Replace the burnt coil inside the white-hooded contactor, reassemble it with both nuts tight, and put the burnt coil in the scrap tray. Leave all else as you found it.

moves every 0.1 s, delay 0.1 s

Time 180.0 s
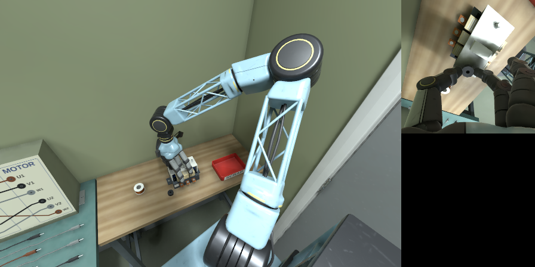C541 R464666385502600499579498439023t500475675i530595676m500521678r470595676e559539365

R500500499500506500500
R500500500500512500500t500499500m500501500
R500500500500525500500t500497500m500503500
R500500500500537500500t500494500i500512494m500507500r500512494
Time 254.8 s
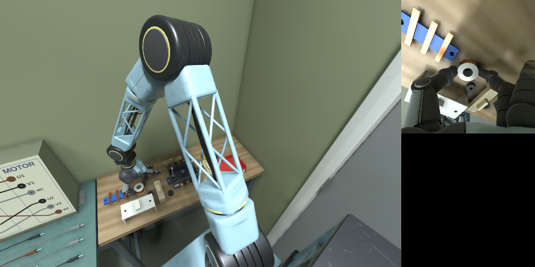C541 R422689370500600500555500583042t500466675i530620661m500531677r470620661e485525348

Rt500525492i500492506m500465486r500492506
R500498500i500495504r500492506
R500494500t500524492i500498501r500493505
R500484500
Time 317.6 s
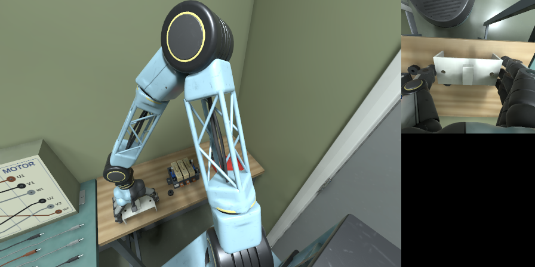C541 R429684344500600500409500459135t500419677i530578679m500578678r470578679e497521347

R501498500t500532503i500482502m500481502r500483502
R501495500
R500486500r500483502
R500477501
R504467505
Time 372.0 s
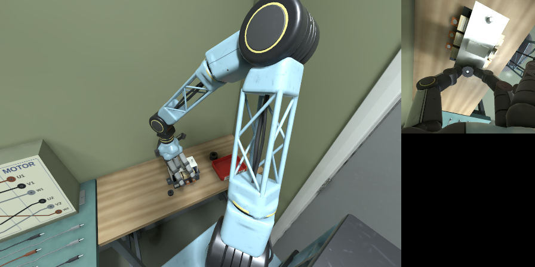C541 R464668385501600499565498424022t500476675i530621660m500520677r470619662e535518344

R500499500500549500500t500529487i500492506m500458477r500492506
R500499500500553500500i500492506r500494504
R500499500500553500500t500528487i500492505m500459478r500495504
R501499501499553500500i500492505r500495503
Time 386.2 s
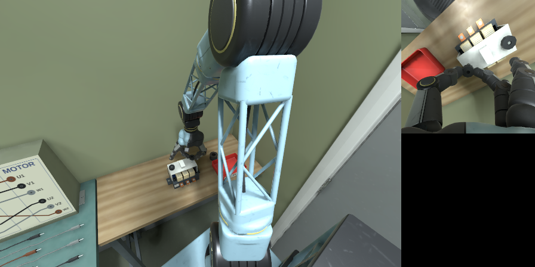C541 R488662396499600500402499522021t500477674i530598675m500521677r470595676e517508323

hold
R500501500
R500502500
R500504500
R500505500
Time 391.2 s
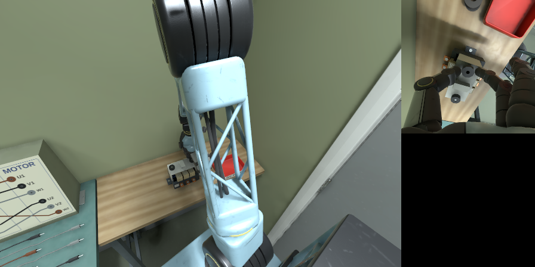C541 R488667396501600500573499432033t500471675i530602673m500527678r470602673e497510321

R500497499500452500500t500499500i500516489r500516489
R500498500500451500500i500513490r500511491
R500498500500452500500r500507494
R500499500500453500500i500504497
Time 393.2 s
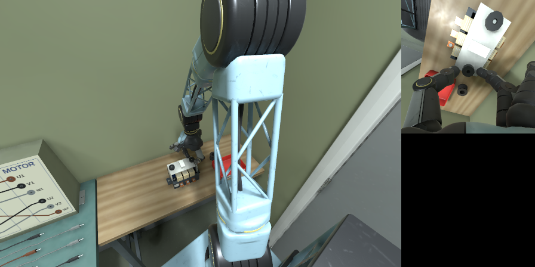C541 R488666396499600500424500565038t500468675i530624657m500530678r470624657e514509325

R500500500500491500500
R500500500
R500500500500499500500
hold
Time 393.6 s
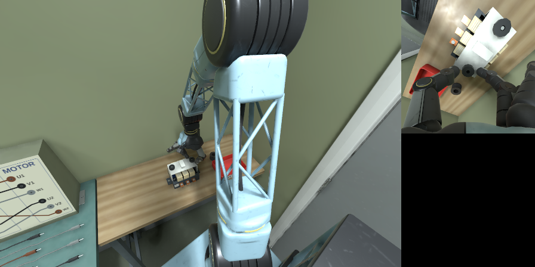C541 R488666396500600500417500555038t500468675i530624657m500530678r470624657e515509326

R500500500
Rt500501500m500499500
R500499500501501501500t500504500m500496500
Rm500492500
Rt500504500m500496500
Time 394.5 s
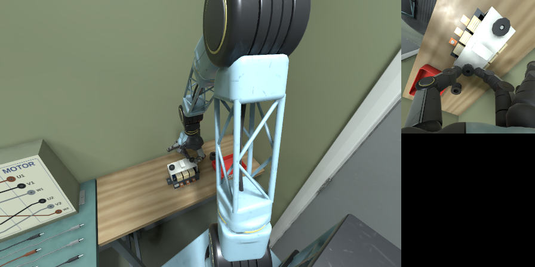C541 R488666396499600501417498556028t500474676i530624657m500525678r470624657e515509325

R500500500500528500500t500522491i500493506m500465484r500494505
R500500499500538500500t500533483m500451471r500493506
R500500499500543500500t500536481i500492506m500448467r500492506
R500500500500545500500t500534482i500492506m500450469r500492506
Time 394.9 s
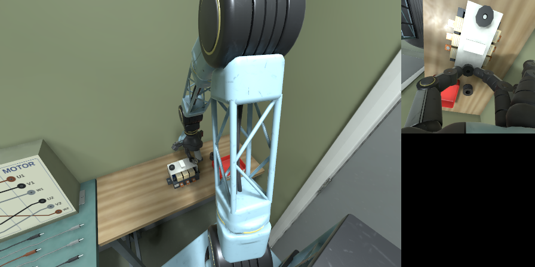C541 R488666396499600501447498585021t500477675i530619662m500521677r470619662e513509324

R500499500500546500500i500492506r500492506
R500499500500546500500t500533483i500492505r500492505
R500499500500546501500i500492505m500450470r500492505
R500499500501545500500t500533484i500492505r500492505
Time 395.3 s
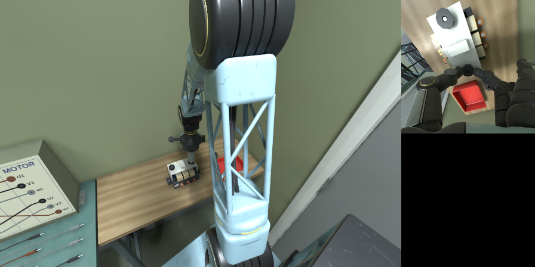C541 R488666396500600501508499600021t500477674i530609669m500521677r470609669e510509323

R500499500501545500500i500492505m500451470r500492505
R499500500500545500500i500492504r500492504
R500500501500546501500t500532484m500452471r500493503
R500500501500546500500
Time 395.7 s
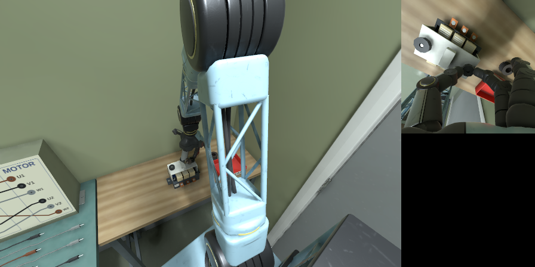C541 R488666396501600501565498576021t500477674i530599675m500521677r470599674e506509322

R500499501500547500500i500496501r500496502
R500500501500547500500
R500500501500548500500e495500499
R500499501500548500500
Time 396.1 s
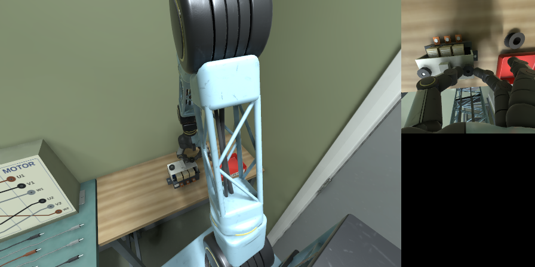C541 R488666396502600500598498520021t500477674i530594676m500521677r470595676e503509322

R500499501500548500500
R500500501501549500500
R501500501501550500500
R501499501500549500500
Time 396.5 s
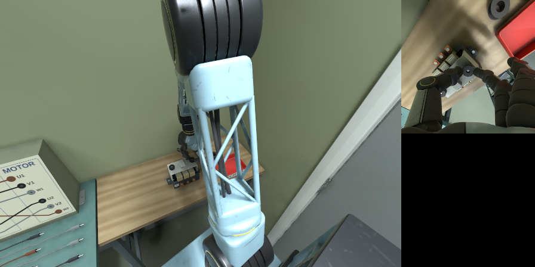C541 R488666396502600500589498454021t500477674i530594676m500521677r470594677e500510322

R501499501500544500500
R501500501500538500500
R501499500500528500500
R501499500500518500500
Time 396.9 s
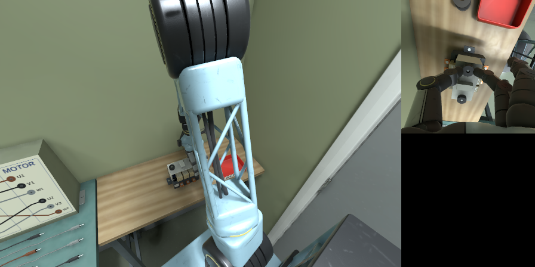C541 R488666396501600499548498412021t500477674i530594676m500521677r470594677e496510321

R501500500500509500500
hold
hold
R501499500500499500500t500528487m500456476
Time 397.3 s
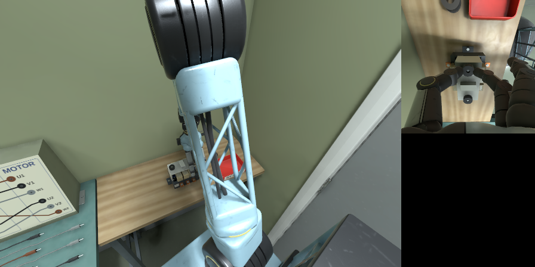C541 R488666396501600499537499407021t500477674i530594676m500521677r470594677e495510321

Rt500513495m500478491
R501500500500498500500t500499500m500499500
Rm500501500
R501500501500494500500
R501500500500487500500t500500499
R500500500500473500500t500498500i500504498m500502500r500504498
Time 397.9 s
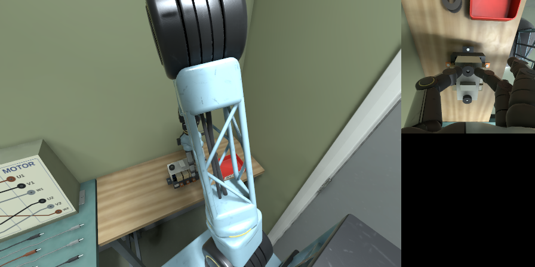C541 R488666396501600499540499409026t500475675i530594676m500524677r470594677e496510321

R500499500500459500500t500496500m500504500
R499498500500452499500t500496500
R500497500500450499500i500509496r500509495
R500498499500451500500t500498501i500514493m500502500r500517490
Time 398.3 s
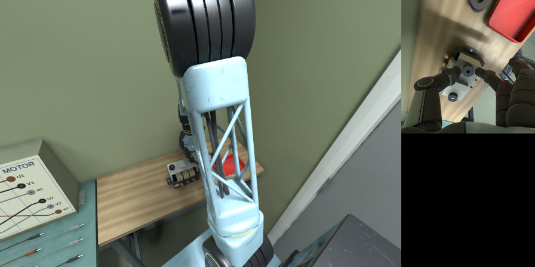C541 R488666396501600499579498439032t500472675i530597674m500527678r470597675e498510321

R500498499500452500500t500498501i500519488r500520488
R500499500500452500500i500517488r500517488
R499499500500452500500i500512491r500510492
R500500500500452499500i500507494m500501500r500505496
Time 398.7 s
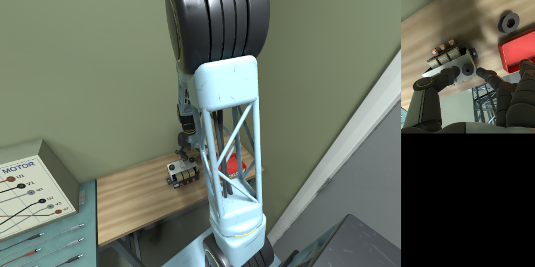C541 R488665396502600500600498502036t500469675i530616664m500528678r470619662e502509321

R501500499500453499500i500504497r500503497
R500500499500453500500t500499500i500503498
R500500500500454500500r500505496
R501500501500454500500
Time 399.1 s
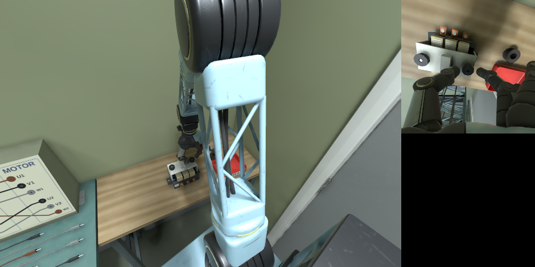C541 R488665396502600501577498564037t500469675i530624657m500529678r470618663e505509321

R500501500500455500500
R500502500500455500500r500505496
R500503500500455500500
R501502500500454499500r500502498
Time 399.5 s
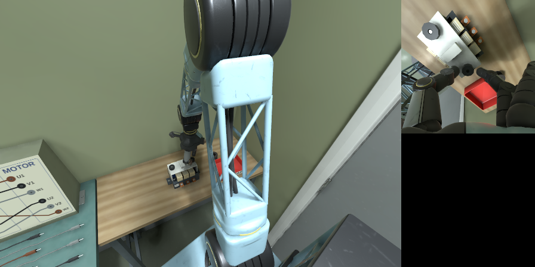C541 R488666396500600502524498597038t500468675i530625657m500529678r470623659e508509322

R501502499500455499500e511500505
R500501499500455500500
R500500500500456500500
R500500501500459500500
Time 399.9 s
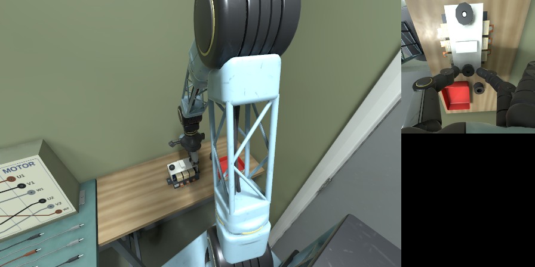C541 R488667396500600502462498592038t500468675i530625657m500529678r470625657e512509324

R500500500500466500500
R501500500500476500500
R500500500500486500500
R500500500500494500500
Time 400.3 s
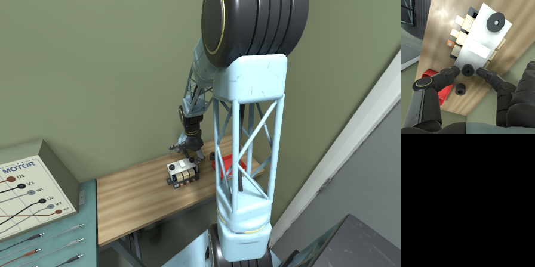C541 R488667396499600502423498564038t500468675i530625657m500529678r470625657e515509325

R500500500500498500500
hold
hold
Rt500503500m500498500
R500500500499501500500t500504500m500496500
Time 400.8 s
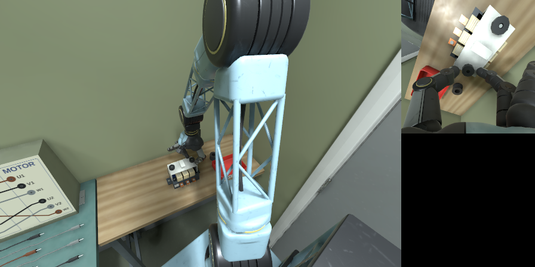C541 R488667396498600502419498559038t500468675i530625657m500529678r470625657e515509325

hold
Rt500504500m500496500
Rt500504500m500496500
R500499499500503500500t500504500m500496500
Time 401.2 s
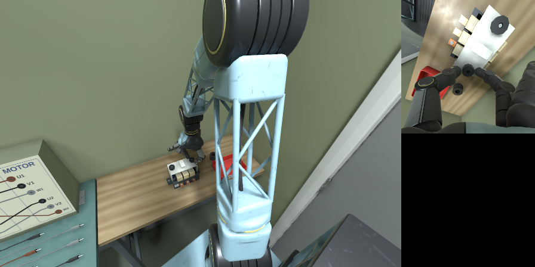C541 R488667396499600501420498560029t500473675i530625657m500525678r470625657e515509325

R500500499500514500500t500499500m500499500
R499500499500527500500t500513495i500498502m500479492r500496503
R499500500500538500500t500527488i500495505m500458478r500493506
R500500500500544500500t500537481i500491507m500447466r500493506
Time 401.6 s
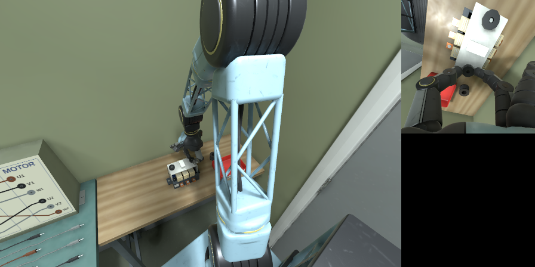C541 R488667396499600501437498578023t500476675i530624658m500522677r470622659e514509325

R501499500500546500500t500535482i500492507m500449467r500492506
R501499500500547500500t500535482i500492506r500492506
R500499500500547500500t500533484i500492506m500450470r500492506
R500499500500547500500t500532484i500492505m500451470r500492505
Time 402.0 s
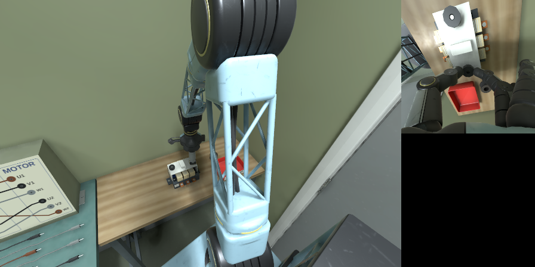C541 R488667396500600501497499600021t500477674i530613666m500521677r470613666e510509324

R501499500500547500500i500492505m500452471r500492505
R501499500500547500500t500531485i500494504m500453472r500492505
R501499500500546500500i500493504r500492505
R501499500500546500500t500530486i500496502m500453473
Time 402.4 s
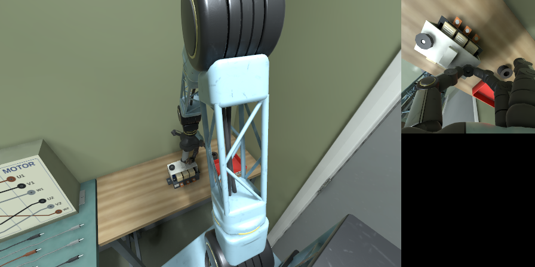C541 R488667396501600501558499581021t500477674i530605672m500521677r470604672e507509323

R501499499500547500500
R501499499500547500500i500498501m500454473r500499500
R500499499500547500500i500497501
R500499499500548500500
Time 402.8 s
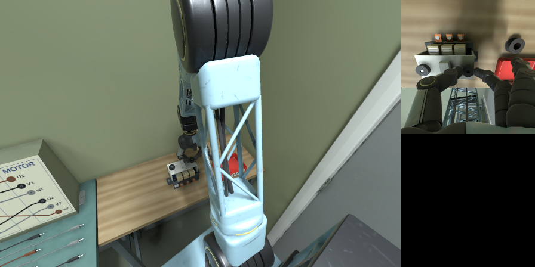C541 R488667396501600500596499529021t500477674i530600674m500521677r470599675e503509322

R500499499500549499500i500497501m500455474r500497501
R500499499500549499500t500529486i500496501
R500499499500548500500e494501499
R500499499500549500500i500498501r500498501
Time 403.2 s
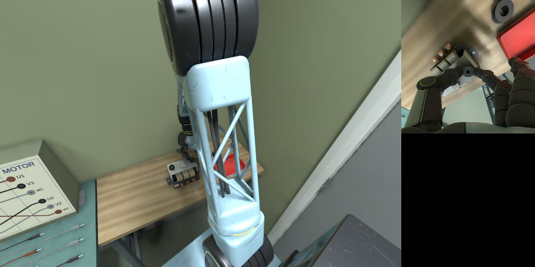C541 R488667396502600499593498463021t500477674i530595676m500521677r470596676e499510322

R500499499500547500500
R500499499500542500500
R500499499500534500500
R500499499500523500500
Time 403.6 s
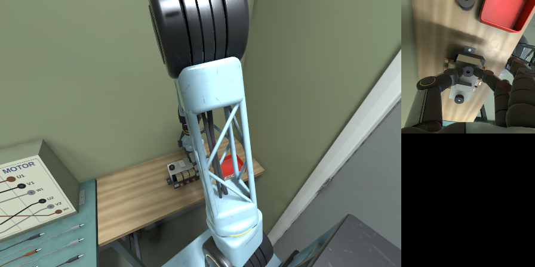C541 R488667396501600498554498416021t500477674i530594676m500521677r470595676e496510321

R500499499500513500500
R500499499500506500500
hold
hold
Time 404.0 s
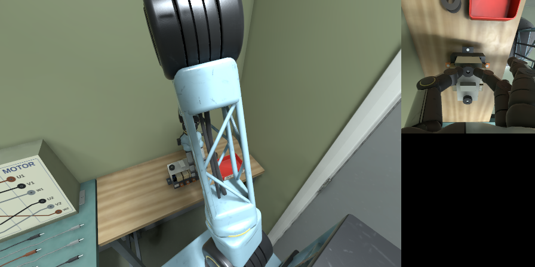C541 R488667396501600498537498407021t500477674i530594676m500521677r470595676e495511321

Rt500521491m500466484
Rt500506498m500489497
R499499499500498500500t500499500m500500501
Rm500501500
R499500500500494500500
R500500500500488500500t500500499m500500499
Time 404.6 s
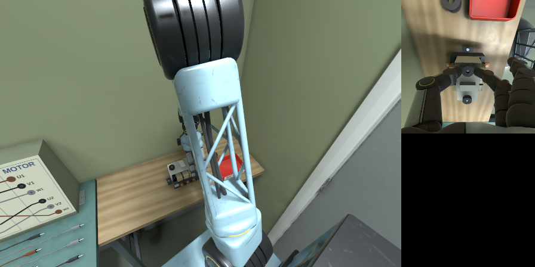C541 R488667396501600498539498408025t500475675i530594676m500523678r470595676e495510321

R500499500500473500500t500498499m500502499
R500499500500459500500t500496499m500504499
R500498500500451500500
R500498500500451500500t500498500i500502499r500502499
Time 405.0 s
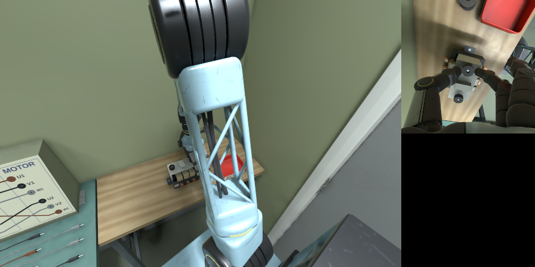C541 R488666396501600499567498426030t500473674i530594676m500525677r470595676e497510321

R500497499500452500500t500498501i500515492m500502501r500515492
R500498500500452500500i500520489r500519489
R500498500500452500500t500498501i500520488r500519488
R501499500500452500500t500499501i500516489r500516489
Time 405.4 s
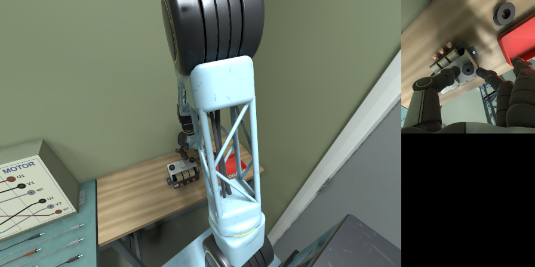C541 R488666396502600500599498485035t500470675i530607670m500529677r470607670e501509321

R501499499500453500500t500499501i500510492m500501500r500511491
R500500500500454500500i500506494r500507494
R500500500500454500500i500504496
R500500500500454500500i500505496
